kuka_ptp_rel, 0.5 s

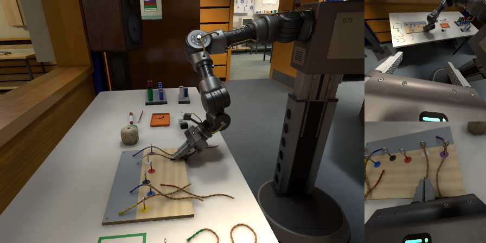R joints 64 75 -107 99 -54 -62 7, 370 -695 19, 21 -73 -65, -96 -28 0, 3. L joints 101 32 -74 86 -62 46 -120, 539 61 457, -21 -82 -53, -96 28 -7, 110. Torso joints 776. Camera 1092 -618 492, -91 -7 -42, -6 100 -2

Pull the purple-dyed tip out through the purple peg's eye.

R: PTP_REL {A1 0.97, A2 1.08, A3 0.60, A4 1.30, A5 -0.76, A6 -0.34, A7 -0.75}
R: GRIP(0.3)
L: PTP_REL {A1 -0.04, A2 0.15, A3 0.10, A4 0.21, A5 0.02, A6 -0.02, A7 0.06}
